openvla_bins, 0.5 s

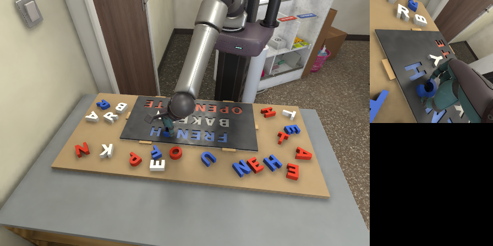R -68 23 871, 2 70 71, -44 -63 64, 28, tips 16 16 124, 15 75 125, 6 45 62, -10 42 56, -22 42 51. Base. Camera 682, -2 -70 -71

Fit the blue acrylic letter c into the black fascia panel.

128 129 128 128 128 128 34 128 128 128 128 128 128 128 128 128 128 128 128 128 128 128 128 128 128
